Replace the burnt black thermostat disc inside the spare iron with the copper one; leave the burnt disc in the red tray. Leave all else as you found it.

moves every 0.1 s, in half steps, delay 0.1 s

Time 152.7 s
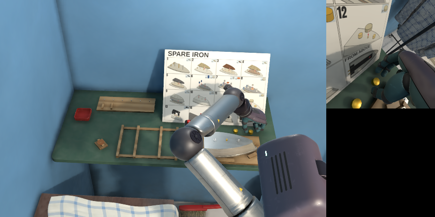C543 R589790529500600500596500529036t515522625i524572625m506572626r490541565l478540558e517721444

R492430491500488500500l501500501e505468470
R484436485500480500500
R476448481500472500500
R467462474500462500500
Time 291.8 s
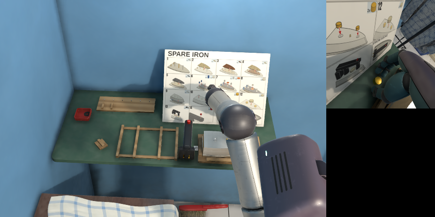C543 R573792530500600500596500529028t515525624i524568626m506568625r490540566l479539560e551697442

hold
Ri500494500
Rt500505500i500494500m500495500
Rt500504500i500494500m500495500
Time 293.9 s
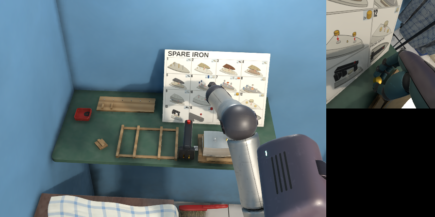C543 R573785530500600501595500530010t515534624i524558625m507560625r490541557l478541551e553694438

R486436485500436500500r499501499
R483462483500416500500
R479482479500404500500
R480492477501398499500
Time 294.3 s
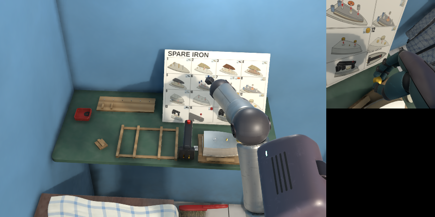C543 R571776528500600500582500557010t515534624i524558625m507560625r490542556l478542551e559689429

R477496477501396499500
R479496479501400499500
R482496481501406499500
R486496482503414500500
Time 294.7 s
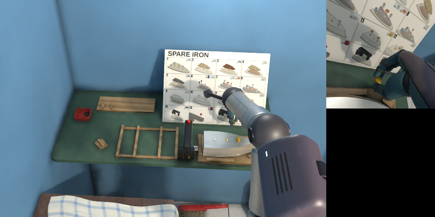C543 R567775525500600500539500592010t515534624i524558625m507560625r490542556l478542551e568684419

R488498484503418500500
R488498484500420500500
R485498484500418500500
R483498483500412500500
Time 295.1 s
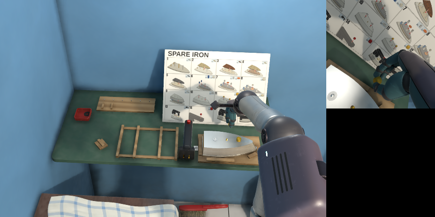C543 R565775522500600500492500600010t515534624i524558625m507560625r490542556l478542551e575683416

R481498483501406501500
R481498483501400501500e557514532
R479498481501398501500e559518542
R479498479501396501500
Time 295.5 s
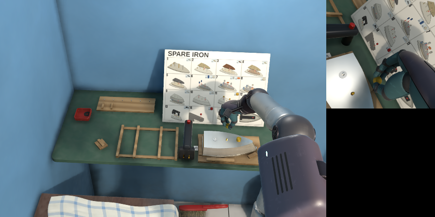C543 R562775519501600500445501584010t515534624i524558625m507560625r490542556l478542551e582684419

R479498479501394501500
R479498479500394500500
R479500479500394500500
R479500479500394500500
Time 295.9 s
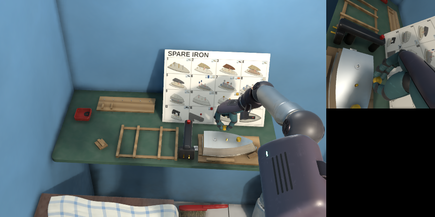C543 R558775516500600501408500539010t515534624i524558625m507560625r490542556l478542551e591688428

R479500479499394501500t502511497m499494497r500501500
R479500479499396499500
R480500477499396499500
R479500479499396499500
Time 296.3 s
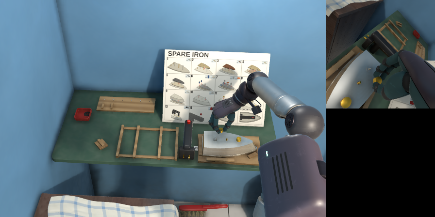C543 R555775513500600501402500481010t516534624i524558625m506560625r490543556l478542551e596695440

R479500479499396499500
R479500479500398500500
R479500479500404500500
R483502483500420500500
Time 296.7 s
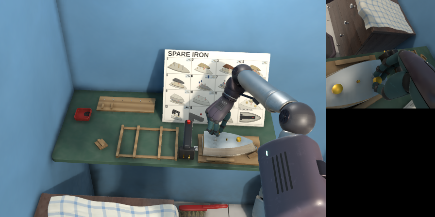C543 R551775510500600501429500430010t516534624i524558625m506559625r490543556l478542551e595702451

R488504487499442499500
R494504492499466499500t500510497
hold
hold
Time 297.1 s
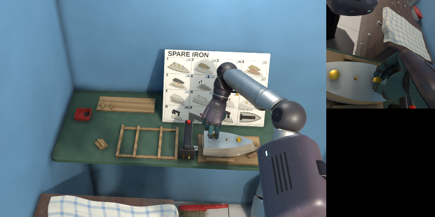C543 R549776508500600500461500408010t516534624i524558625m506559625r490543556l478542551e591705456

hold
hold
R501500496
R503502494
R504504493
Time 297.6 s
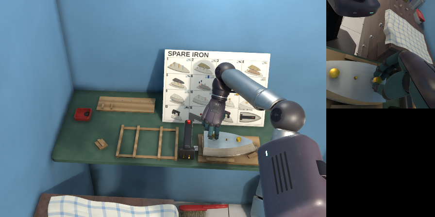C543 R549776507500600500462500407010t516534624i524558625m506559625r490543556l478542551e591706457

R503506494
R503508497
R501510499t499510497
R501510499
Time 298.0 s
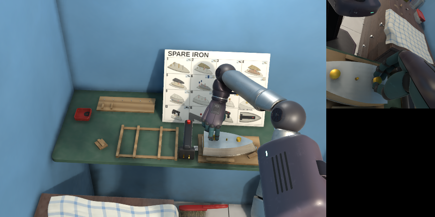C543 R549777507500600500462500408010t516534624i524558625m506559625r490543556l478542551e591705456

R500510497
R500508497
hold
R500498497
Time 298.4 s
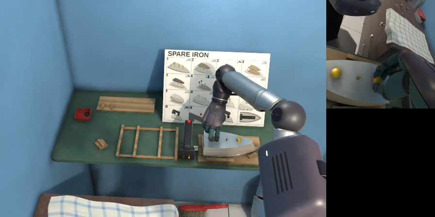C543 R549779507500600500462500408009t515534624i524557625m506559624r490543556l478542551e591706457

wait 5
R499498499
Rt500513496i498494498
R499500499500508500500m500494498
R500500497500544500500
R500500497501586501500t500513496
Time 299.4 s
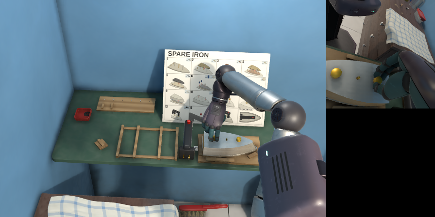C543 R549779507500600500461500408009t515534624i524557625m506559625r490543556l478542551e591706457

R500498497501618501500
R499498499501634501500
R499498499500638500500
R500498500500638503500
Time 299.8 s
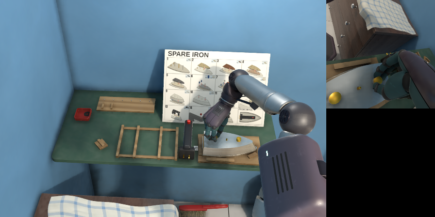C543 R549779507500600500414501450009t515534624i524557625m506559625r490543556l478542551e595696443

R500498500500638503500
R500498500501638501500
R500498500501638501500
R501498501501636501500
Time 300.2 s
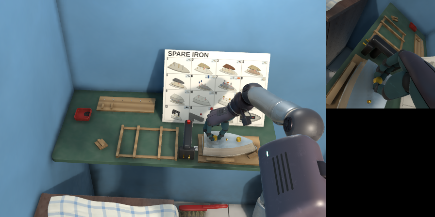C543 R549779507500600500403500524009t515534624i523557625m506559625r490543556l478542551e588686424

R501498501501622501500
R503498500503608500500
R503498500503596500500
R503498500503584500500
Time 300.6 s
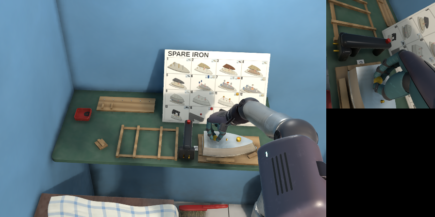C543 R549779507500600499435500576009t514534624i523557625m506559625r490543556l478542551e581683413

R501498501501574501500e466496469
R501498501501568501500
R501498501501566501500
R501498501501568501500e477500493
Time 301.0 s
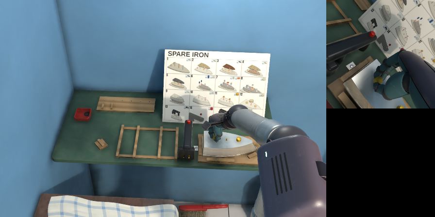C543 R549779507500600500473500596009t514535624i524557625m506559625r490543556l478542551e575682407

R501498501501570501500
R501498501500574500500e469502507
R503498500500578500500
R503498500500594500500
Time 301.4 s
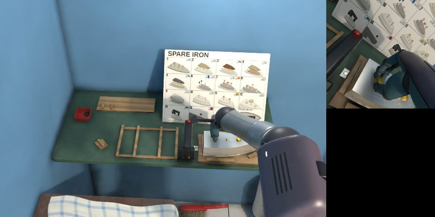C543 R549779507500600500516500599009t514535624i524557625m506559625r490543556l478542551e570682407

R504498501501612499500
R504498501503628500500
R503498500503636500500
R504498498503638500500
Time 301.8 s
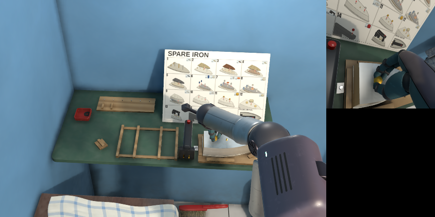C543 R549779507500600500563500577009t514534624i524557625m506559625r490543556l478542551e564683413

R504498498500640500500
R504498498499640501500
R504498498499640501500
R503498497499638501500
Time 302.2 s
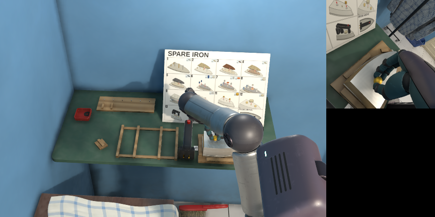C543 R549779507500600501599500511009t514534624i524557625m506559625r490543556l478542551e550689426

R503500497497634503500t502511497i499495499m500496498
R501500499497600503500t501504499i500498499m500498499
R501498499497560503500t500499500i500501500m500501500
Rt500497500i500503500m500503500
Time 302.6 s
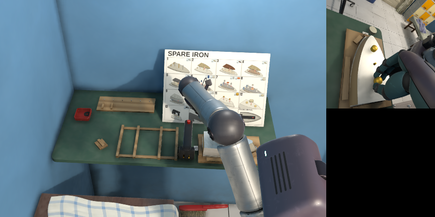C543 R549779507501600501581500442010t514533624i524557626m506559625r490543556l478542551e543698439

Rt500495500i500505500m500505500
Rt501493500i500510500m500508500r500500503l500499501
Rt501495500i500509500m500505500r500499504l501498505
Rt501498500i500506500r501496505l500499504
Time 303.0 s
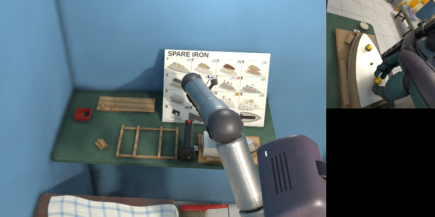C543 R549778507500600500575500433020t514528625i524562625m506565625r490543556l478541551e543700441

Ri500501500r500498506l501499506
Rr500500504
R503500500r500501503l501499504
Rr500500502l500500502
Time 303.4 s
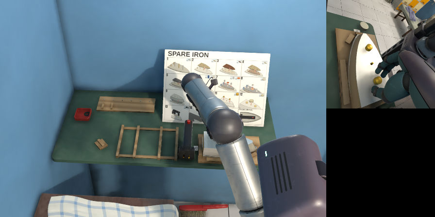C543 R549779507500600500575500433026t515526624i524568625m506567625r490540563l479540557e543700441

Rm501500500
Rr500499501l500500501
Rr500500501
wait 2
R501498499500486500500
R501498499500466500500
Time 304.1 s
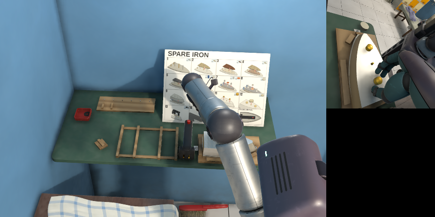C543 R549779507500600500575500434026t515526624i524567625m507567625r490540566l479539560e543700441

R501498496501428499500
R501498496501394499500e527454433
R500496497501370499500
R499496499500358500500
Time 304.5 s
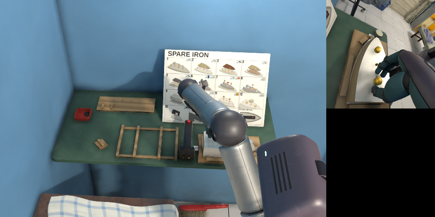C543 R549779507500600500595500469026t515526624i524567625m507567625r490540566l479539560e544696435

R499498499500354500500
R499498499501354499500
R500498497501354499500
R500498497501356499500
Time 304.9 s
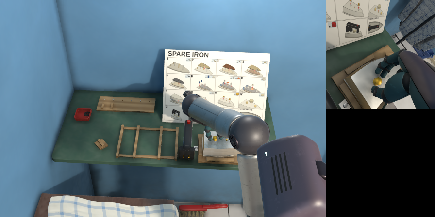C543 R549779507500600500588500547026t515526624i524567625m507567625r490540566l479539560e555687421

R500498497501366499500
R501498499503380500500
R501498499501394501500
R504498498501410501500
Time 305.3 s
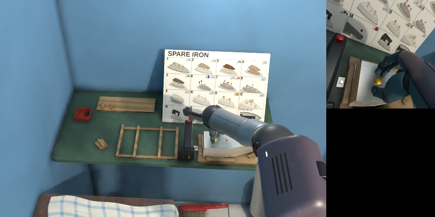C543 R549779506500600499534501594026t515526624i524567625m507567625r490540566l479539560e567682409

R504496501503424500500e532498485
R504496501503432500500
R504498501503436500500
R504498501503434500500e523500510
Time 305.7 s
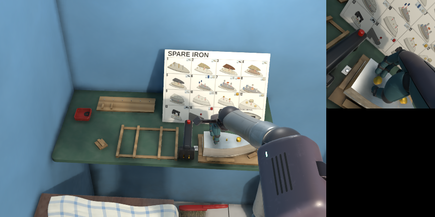C543 R549779506500600499491501600026t515526624i524567625m507567625r490540566l479539560e572682406

R504498501503434500500
R503498503501432501500e533502526
R501498501501430501500
R501498501501420501500
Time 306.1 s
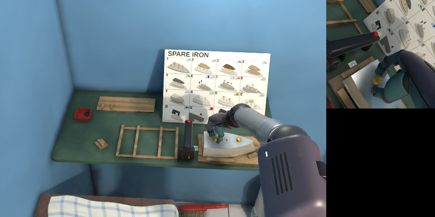C543 R549779506501600500456500590026t515526624i524567625m507567625r490540566l479539560e576682408

R501496501500400500500
R501498501500380500500
R501498501501364501500
R503500500501358501500e570546616
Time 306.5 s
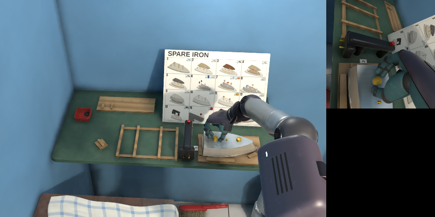C543 R549779507501600500415501553026t515526624i524567625m507567625r490540566l479539560e582684417

R503500500501354501500
R504500498500354500500
R504500498499354499500
R504502498499354499500t500505500i500495500m500495500
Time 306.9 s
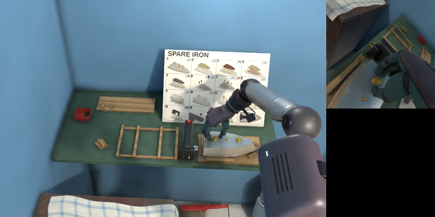C543 R549778507500600501403500474026t515526624i524567625m507567625r490540566l479539560e592692435

R501502499500354497500
R501502499500368497500t500505500i500495500
R500500500500410497500t500505500i500494500m500495500
Rt500505500i500495500m500495500
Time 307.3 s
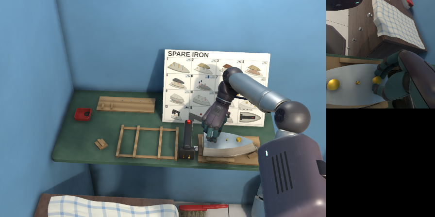C543 R549778507499600501449500414016t515531625i524562626m507562625r490540566l479539560e593702452

Rt500505500i500494500
R501500499500498497500t500503499i499497499m499499499
R501500499499504499500t500508497i499496498m499497498r500500498l500500498
R501500499500518500500t501514495i498494497m499494497r500500497l501500497
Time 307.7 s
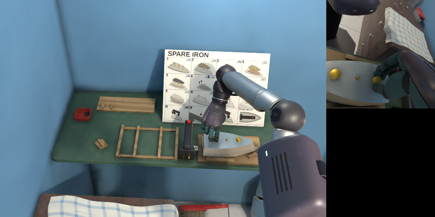C543 R549778507500600500460500408012t515533625i524559626m506560625r490540566l479539560e591705456

R501500499500558500500t501514495i499493497
R500498497500600500500t501510497i499494498r500500497l501501497
R500498497500632500500t501509497m500496498r500500497
R500496497501644501500l500500498
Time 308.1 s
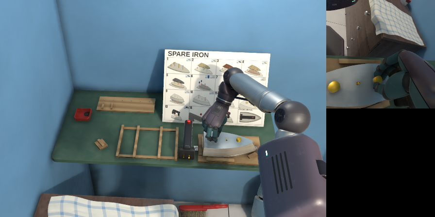C543 R549779507500600500432500427009t515535624i524559625m506559625r490540562l479540556e593702452

R500496497501648501500r500500497l500500498
R501496499501648501500m500496499l500500498
R501496499500650503500
R503496500501648501500i499496499r500501497l500501498
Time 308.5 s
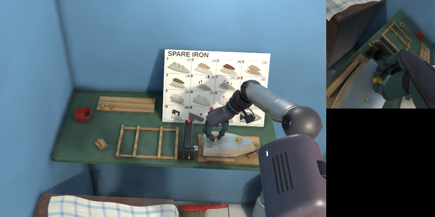C543 R549779507501600500400501501010t514534624i524558625m506559625r490540559l479540554e592691434

R503498500501642501500
R503498500503634500500t502512497i498494499m500495498l500501498
R503498500504614501500t502513496i498493498r499501499
R501496501504592501500t502514496m500494497l500501499
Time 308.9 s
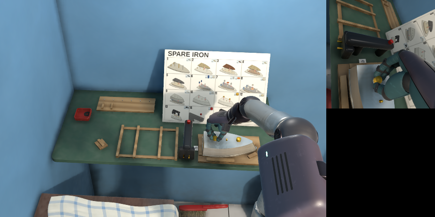C543 R549779506501600499430501572009t515535624i524559626m506559625r490541557l478541552e582683416

R501496501501574501500t502509497i499495498m500496498r500502499
R501496501501568501500e470496471
R501496501501564501500
R500496500501564501500
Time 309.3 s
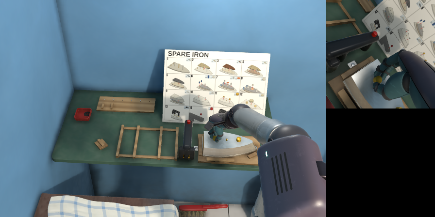C543 R549779506500600500467501594010t515534624i524559626m506559625r490543556l478542551e576682408

R500496500501564501500e477500490
R500496500501564501500
R500496500501566501500
R501498501500578500500e468504512
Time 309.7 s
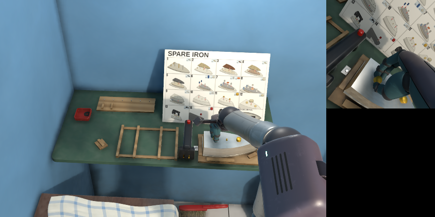C543 R549779506500600500506500600010t515535624i524559626m506560625r490543556l478542551e572682406

R501496501500594500500t502510498i498493498m500495498
R501496501501610499500t501508498i499494498r499500500
R503496503501626499500
R503496503501638499500t501509497
